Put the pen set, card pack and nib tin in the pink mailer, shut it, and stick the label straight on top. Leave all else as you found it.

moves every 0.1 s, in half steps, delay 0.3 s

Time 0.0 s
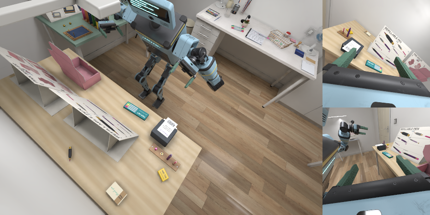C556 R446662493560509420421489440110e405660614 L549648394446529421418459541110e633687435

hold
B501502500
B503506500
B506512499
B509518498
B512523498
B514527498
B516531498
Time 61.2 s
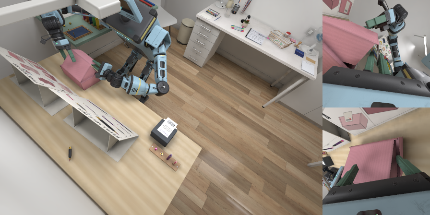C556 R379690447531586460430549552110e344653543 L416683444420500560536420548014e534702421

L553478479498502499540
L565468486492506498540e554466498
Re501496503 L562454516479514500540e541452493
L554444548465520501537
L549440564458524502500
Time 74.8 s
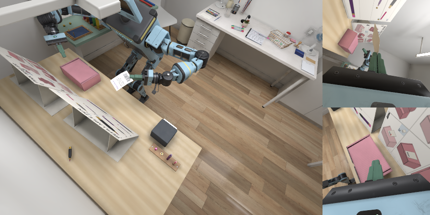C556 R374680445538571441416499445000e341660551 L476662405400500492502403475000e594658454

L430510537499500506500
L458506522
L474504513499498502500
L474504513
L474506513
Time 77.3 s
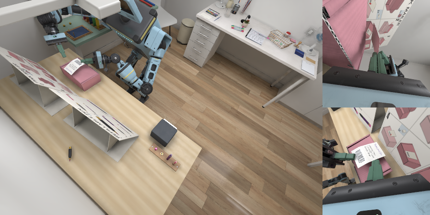C556 R374680445538571441416499445000e341660551 L397687445406500465500400500000e508730442

R521514478 L516512509
R535524465e510498465 L519518511500498500500
R547532455e514502453 L518522510500498500500
R546532457e515504456 L511522506
R535532465 L504520502
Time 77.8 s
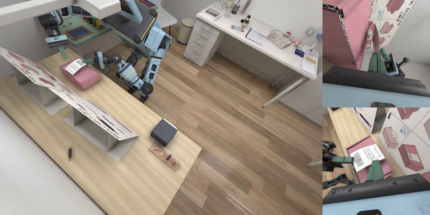C556 R379683441538571441416500445000e342660547 L400690447407500464500400500000e511732444

R521530478 L499512502
R513532489
R506530494 L500500500
R501530498
R500528500
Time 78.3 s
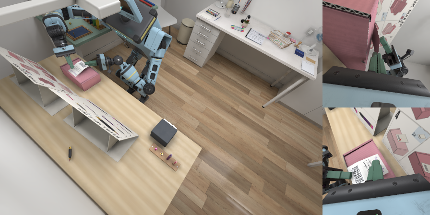C556 R387691433538571441416500445000e345662538 L401694448407500463500400500000e514735446

R499524502
R500514500
hold
hold
L500494500500500500514
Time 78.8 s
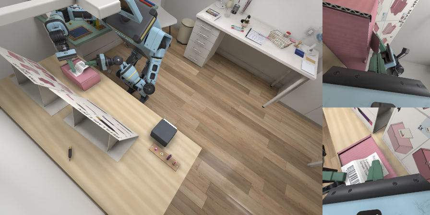C556 R387697432538570440416499445000e345665538 L401694447407500463500400500000e514734446

L500490500
hold
L502498501
L509500509
L514500519
L520500527
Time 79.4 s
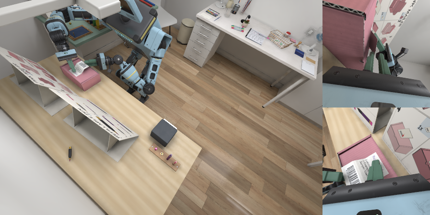C556 R387697432538571440416499445000e345665539 L401692448407500463500400500014e513734445

L524498527502500501540
L530492516504504497540
R500506500 L535482503507510492540
R500496500 L539470483510516485540
R503484504 L543460467514522483538
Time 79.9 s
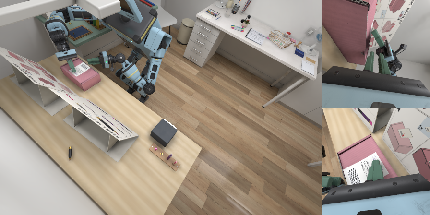C556 R387697432538570440416499445000e345665538 L406692454407500464500400499021e516736447

R513476514 L548454463515524481500
R521478528 L550454464515524481500
R522490530 L548452463515526481500
R520502527 L549454461515526481500
R514516517 L548456463515524481500
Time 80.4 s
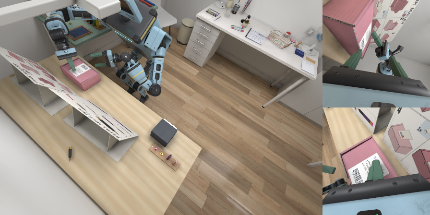C556 R390693436538571441416499445000e344663540 L419681446403519483483402488080e529715427

R507522508e497504505 L544458465514522483500
R501524503e498504504 L535466474511518488500
R499518502 L523476483508512490500
R500510500 L511488492
hold
